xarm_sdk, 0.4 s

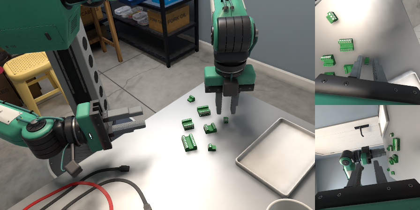R 552 423 112, -19 98 1, -1 0 -100, 29. L 459 636 35, -1 0 -100, 8 100 0, 25. Camera 939 515 473, -76 -9 -64, -2 99 -12
right.set_servo_cartesian([551.8, 423.2, 112.1, -89.7, 0.3, 10.9])
right.set_gripper_position(226)
left.set_servo_cartesian([458.6, 636.1, 34.6, 179.8, -0.5, 175.6])
left.set_gripper_position(193)

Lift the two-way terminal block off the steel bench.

right.set_servo_cartesian([551.6, 423.4, 112.1, -89.7, 0.4, 10.9])
left.set_servo_cartesian([458.6, 635.8, 14.0, 180.1, -0.4, 176.0])
